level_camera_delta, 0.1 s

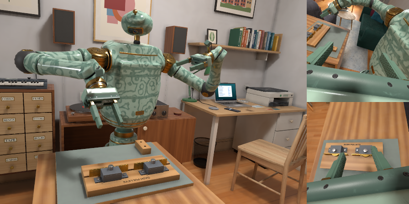R -119 217 653, 45 67 -59, -79 0 -61, 59. L 160 44 1090, -86 33 -40, -45 -10 89, 110. Camera 403, 2 21 98, 100 -8 0

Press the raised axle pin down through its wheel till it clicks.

done
